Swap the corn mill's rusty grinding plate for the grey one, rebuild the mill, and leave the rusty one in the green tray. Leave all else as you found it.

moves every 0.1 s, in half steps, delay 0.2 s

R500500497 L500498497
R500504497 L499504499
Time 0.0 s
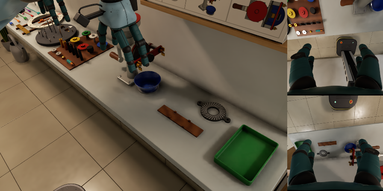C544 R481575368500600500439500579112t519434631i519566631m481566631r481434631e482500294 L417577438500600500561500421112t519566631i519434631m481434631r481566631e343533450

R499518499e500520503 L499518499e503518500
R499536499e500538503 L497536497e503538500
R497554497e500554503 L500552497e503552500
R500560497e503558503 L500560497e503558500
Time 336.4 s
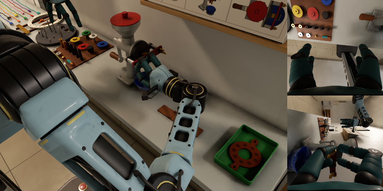C544 R487608398431500573500400500002t501495634i519513605m481512606r481487605e495600288 L417593458500600500576500435112t519566631i519434631m481434631r481566631e341549454

R522542521t498504498
R506554505
R482550486
R466534470
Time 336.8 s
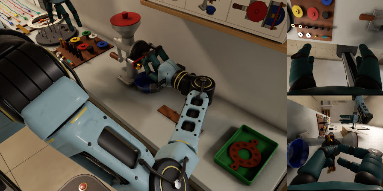C544 R493609404431500572500400500000t502503632i519513605m481512606r481487605e497601296 L417593458500600500576500435112t519566631i519434631m481434631r481566631e341549454

R456506463
R459480463t499496501
R472456475t499497501e498488467
R490444493e507488485
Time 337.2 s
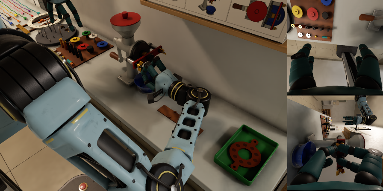C544 R490616401431500573500400500000t501502632i519513605m481512606r481487605e494602292 L417593458500600500576500435112t519566631i519434631m481434631r481566631e341549454

R514448512e517494513
R530462528t500503498
R538490536t500504498
R537518535
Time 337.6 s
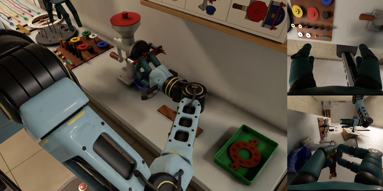C544 R487608398431500573500400500000t501496634i519513605m481512606r481487605e495600288 L417593458500600500576500435112t519566631i519434631m481434631r481566631e341550454

R522542521t499501499
R506554505
R482550486
R467534472
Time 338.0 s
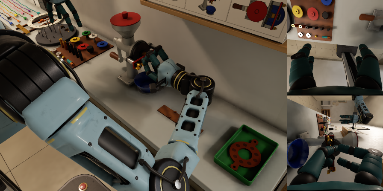C544 R493608404431500572500400500000t501502631i519513605m481512606r481487605e497601296 L417593458500600500576500435112t519566631i519434631m481434631r481566631e341550454

R456508463
R459480463t499496501
R472456475t499497501
R489444491
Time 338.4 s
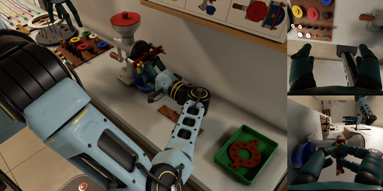C544 R490616402431500573500400500000t501502631i519513605m481512606r481487605e494603292 L417593458500600500576500435112t519566631i519434631m481434631r481566631e341550454

R513448511
R530464528t499503499
R538490536t499504498e512510551
R537516535t499506498
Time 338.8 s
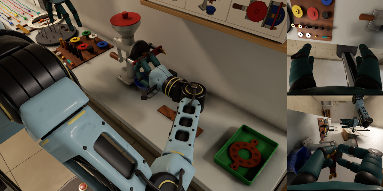C544 R487608398431500573500400500001t501496634i519513605m481512606r481487605e496600288 L417593458500600500576500435112t519566631i519434631m481434631r481566631e341550454

R524542522
R507554507
R483550487t500499500
R467534472t500496501
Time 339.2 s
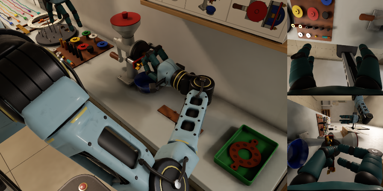C544 R493609404431500572500400500000t501504631i519513605m481512606r481487605e497601296 L417593458500600500576500435112t519566631i519434631m481434631r481566631e341549454

R456508463t500495501
R458482462
R471458474t499497501
R489446491
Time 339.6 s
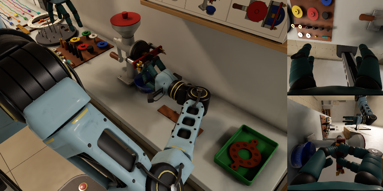C544 R489615401431500573500400500000t501502631i519513605m481512606r481487605e494603293 L417593458500600500576500435112t519566631i519434631m481434631r481566631e341549454

R511452512
R526466526t500504498
R524480522
R514490512t500505498
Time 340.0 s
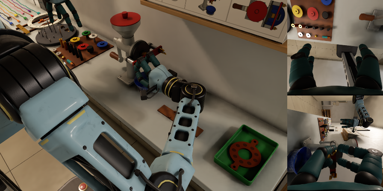C544 R487608399431500573500400500000t501496634i519513605m481512606r481487605e495600288 L417593458500600500576500435112t519566631i519434631m481434631r481566631e341549454

Rt499503499
hold
R499500498t499500500
R499500498t500499500
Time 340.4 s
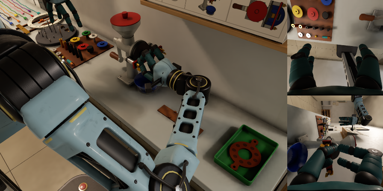C544 R490606402431500572500400500000t501501632i519513605m481512606r481487605e497600292 L417593458500600500576500435112t519566631i519434631m481434631r481566631e341549454

R503502500
R505504504
R507506507t500498501
R509508509
R507508507t499497501
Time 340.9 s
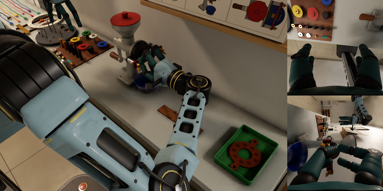C544 R490606402431500572500400500000t502502631i519513605m481512606r481487605e497600292 L417593458500600500576500435112t519566631i519434631m481434631r481566631e341549454

R506508505
R506508505
R506510505t499496501
R505512504
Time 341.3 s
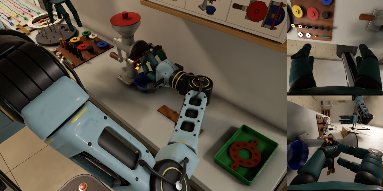C544 R492607403431500573500400500000t502502632i519513605m481512606r481487605e497600294 L417593458500600500576500435112t519566631i519434631m481434631r481566631e341549454

R504514505
R502514503t499494502
R500516503
R497516500t499492502
